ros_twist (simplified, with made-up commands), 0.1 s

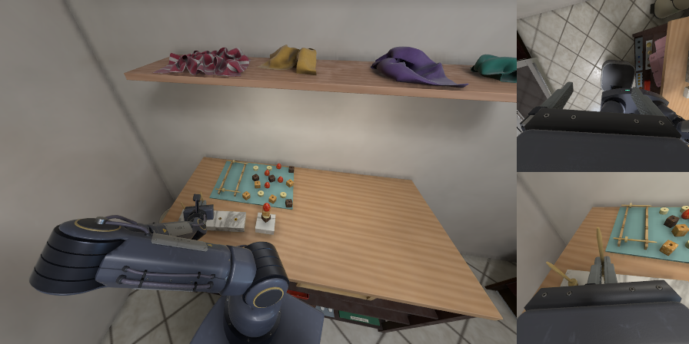R 443 -391 930, 52 -70 -48, -82 -57 -6, 5. L 371 247 1284, 0 0 -100, 0 -100 0, 110. Base. Head -64 43. Camera 9 -74 1576, 32 -65 -69, -90 -44 0

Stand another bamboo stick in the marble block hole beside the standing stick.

right_twist: {linear: {x: 0.000, y: 0.071, z: -0.014}, angular: {x: -0.30, y: 0.00, z: 0.16}}
right_gripper: {position: 0.000}
left_twist: {linear: {x: 0.000, y: 0.000, z: 0.000}, angular: {x: 0.00, y: 0.00, z: 0.00}}
left_gripper: {position: 0.110}
cmd_vel: {linear: {x: 0.000, y: 0.000}, angular: {z: 0.00}}
head: {pan: 0.00, tilt: 0.00}
